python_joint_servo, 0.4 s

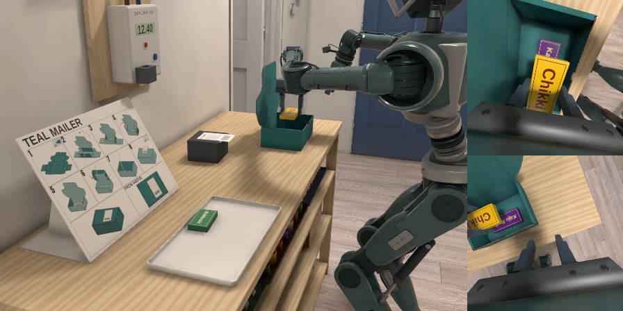R joints 89 66 -79 132 78 -89 65, 403 -241 179, 34 0 -94, 0 -100 0, 40. L joints 83 -2 -80 67 80 -96 -13, 491 -68 120, -1 0 -100, -99 -17 1, 55. Torso joints 339. Base. Camera -172 1509 556, 47 -81 -34, -87 -50 0
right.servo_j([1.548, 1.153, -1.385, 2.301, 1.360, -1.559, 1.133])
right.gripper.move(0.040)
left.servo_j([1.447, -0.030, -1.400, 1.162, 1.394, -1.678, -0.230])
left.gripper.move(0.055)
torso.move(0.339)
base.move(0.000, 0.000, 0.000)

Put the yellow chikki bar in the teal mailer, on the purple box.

right.servo_j([1.548, 1.155, -1.384, 2.302, 1.360, -1.557, 1.132])
left.servo_j([1.448, -0.105, -1.402, 1.056, 1.378, -1.658, -0.253])
left.gripper.move(0.050)
